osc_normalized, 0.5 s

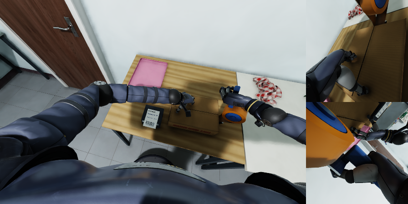R 530 -326 261, 99 0 -11, -5 90 -43, 3, tips 85 23 93, 19 34 73, 6 49 73, -9 48 70, -13 28 72. L 484 -145 90, 2 -3 -100, -61 79 -4, 96, tips 16 9 123, 21 -106 124, 4 -106 126, -13 -107 121, -28 -104 102. Base. Head 7 60. Camera 116 7 758, 50 6 -87, 12 -99 0

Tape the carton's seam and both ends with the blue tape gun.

[0.000, 0.000, 0.000, 0.000, 0.000, 0.000, 1.00, -0.051, 0.022, 0.010, 0.000, 0.000, 0.000, 0.000, 0.000, 0.000, 0.000, 0.000, 0.000, 0.000, 0.000, 0.000, 0.000, 0.000, 0.000, 0.000, 0.000, 0.000, -1.00, 0.000, 0.000, 0.000, 0.000, 0.000, 0.000, 0.000, 0.000, 0.000, 0.000, 0.000, 0.000, 0.000, 0.000, 0.000, 0.000, 0.000, 0.000, 0.000, 0.000]
